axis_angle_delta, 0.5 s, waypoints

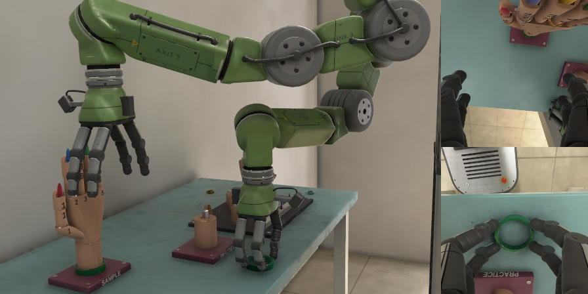R 247 186 818, 0 0 -100, 8 100 0, 41, tips 19 -28 146, 18 29 146, -18 29 146, -18 -29 146. L 437 382 1011, 0 0 -100, 0 -100 0, 126, tips 18 74 147, 18 -74 147, -18 -74 147, -18 74 147. Base. Camera -38 1029 1185, 39 -91 -16, -92 -39 -3

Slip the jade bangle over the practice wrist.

right position: 3.9 -1.1 6.2; rotation: -0.03 -0.05 1.00 5.2; gripper: 2.2; thumb: 0.0 1.3 -0.4; index: 0.0 -2.0 -0.6; middle: 0.0 -1.9 -0.5; ring: 0.0 1.9 -0.5
left position: 0.0 0.0 0.0; rotation: 0.97 0.25 -0.01 0.1
base: 0.0 0.0 0.0
